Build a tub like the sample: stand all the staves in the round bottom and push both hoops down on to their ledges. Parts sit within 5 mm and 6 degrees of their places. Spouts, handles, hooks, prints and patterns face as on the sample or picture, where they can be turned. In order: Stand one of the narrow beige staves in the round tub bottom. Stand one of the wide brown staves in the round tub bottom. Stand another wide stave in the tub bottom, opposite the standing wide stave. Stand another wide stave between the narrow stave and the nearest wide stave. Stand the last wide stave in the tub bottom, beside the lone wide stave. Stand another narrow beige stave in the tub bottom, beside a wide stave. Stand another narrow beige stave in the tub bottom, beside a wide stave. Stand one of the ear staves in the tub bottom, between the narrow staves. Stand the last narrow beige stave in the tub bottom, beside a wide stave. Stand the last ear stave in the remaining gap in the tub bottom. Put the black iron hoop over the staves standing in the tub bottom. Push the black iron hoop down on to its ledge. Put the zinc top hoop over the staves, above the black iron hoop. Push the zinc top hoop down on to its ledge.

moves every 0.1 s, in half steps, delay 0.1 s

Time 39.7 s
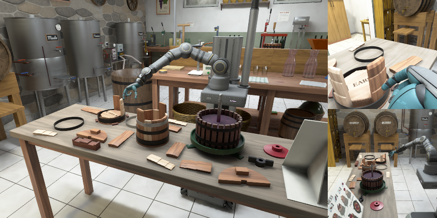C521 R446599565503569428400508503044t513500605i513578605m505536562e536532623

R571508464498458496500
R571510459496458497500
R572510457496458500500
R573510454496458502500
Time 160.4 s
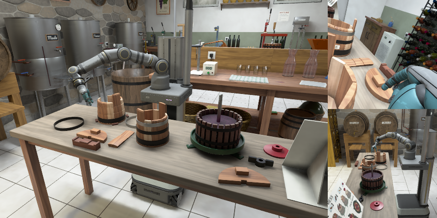C521 R395595530543590495520486403044t512500604i513578606m505537562e435533588

R538494452487472530500
R540496451487472530500
R540498449488472529500
R543498449487470527500
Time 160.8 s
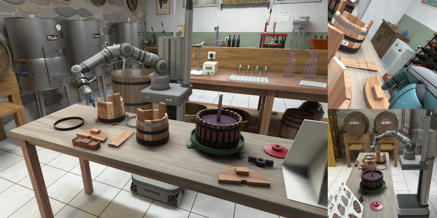C521 R402594519523597492543483411044t512500604i513579606m505537562e439527585

R545498448487468527500
R547500448486468525500
R550502446486468525500
R552504445486468525500
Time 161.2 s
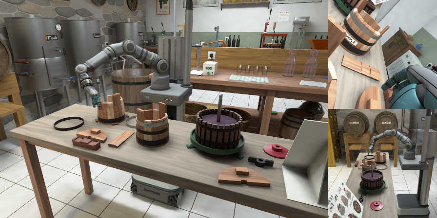C521 R410594509507599487562485423044t512500604i513579606m505537562e443523581

R555504443487466523500
R561506440487466523500
R566512437489466522500
R572518436489464522500
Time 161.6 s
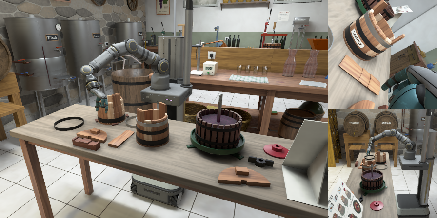C521 R420595498496598479579491440044t512500604i513579606m505537562e446523577

R571526441490466519500
R563534452492470515500
R542532468494480510500
R521518484497488506500
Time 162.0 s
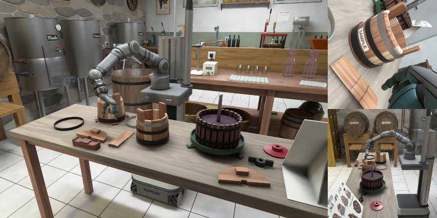C521 R433599487489595471591498459044t512500604i513579606m505537562e450525571

R506506494
hold
hold
hold
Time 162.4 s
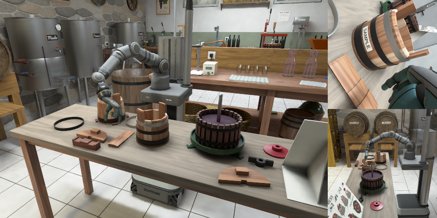C521 R436602485488594469593500464044t512500604i513579606m505537562e451526569

hold
hold
R499498503
hold
hold
R498500501
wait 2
R516518491
R535538481
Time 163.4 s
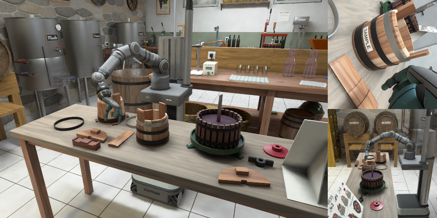C521 R435602485488594469593500464044t512500604i513579606m505537562e451526569

R552560474
R556568472
R541568480
R525562487
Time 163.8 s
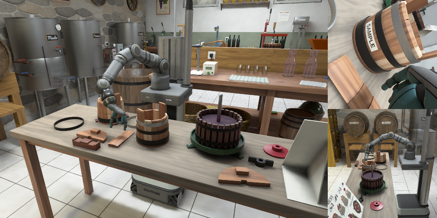C521 R442610482488594469593500464044t512500604i513579606m505537562e452530565

R509548495
R504534498
R500518500
hold
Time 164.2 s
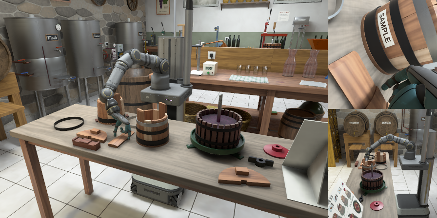C521 R447621479488594469593500464044t512500604i513579606m505537562e452536563

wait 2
Rt500505500i500497500
hold
Rt500505500i500497500
Rt500504500i500497500
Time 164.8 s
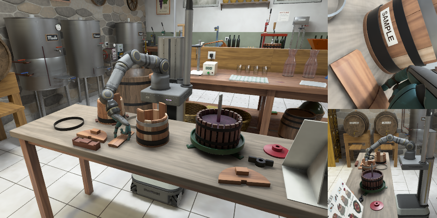C521 R447622479488594469593500464040t512503604i513576606m505537562e452537563

Rt500504500i500497500
Rt500504500i500497500
Ri500497500
Rt500504500i500497500
Rt500502500i500498500
Rt501508500i501492500m500500498
Rt501514499i501486499m500500497
Rt501516498i501484499
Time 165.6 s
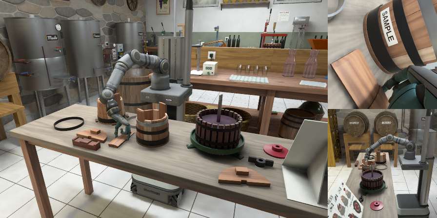C521 R447622479488594469593500464032t513509605i513572606m505537561e452537563

Rt501517497i501483498m500500497
Rt501517497
Rm500500497
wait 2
R498474501502502495500m500500498
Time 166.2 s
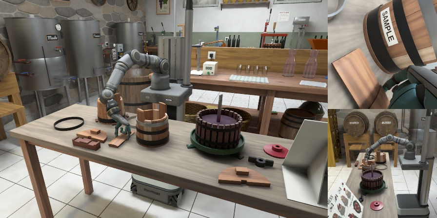C521 R447622479488594469593500464030t513511604i513571605m505537556e452537563

R494446506504506491500
R483424518508516482500
R470416532512522475500m500500498
R456412549515526469500
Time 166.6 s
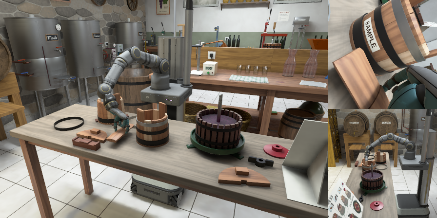C521 R445613481493596473591495458030t513511604i513571605m505537555e452533565

R447412558514526467500
R444414564514526467500e486462542
R444420564514526467500
R446426563514526467500
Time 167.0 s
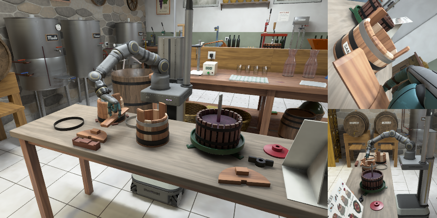C521 R436596492509598482580482442030t513511604i513571605m505537553e448525572

R448434564513526466500
R448440564513526466500
R450446563512528468500
R453450560512528468500
